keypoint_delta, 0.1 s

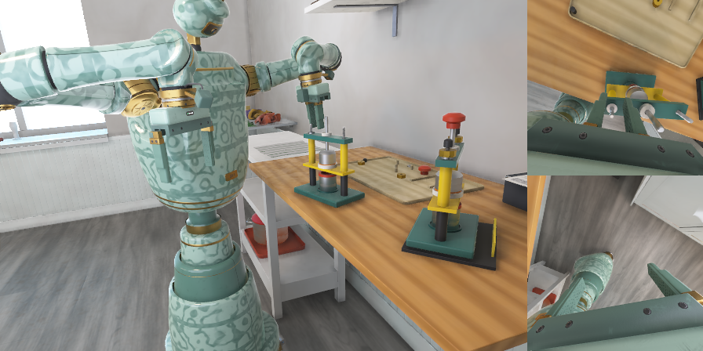R -159 161 641, 1 100 0, -55 0 -84, 110. L 152 150 1030, 11 99 5, 43 0 -90, 29. Base. Camera 1241, -2 28 96, 100 7 0

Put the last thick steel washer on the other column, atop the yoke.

R501500500 L542520520506498502508498502 B500500500
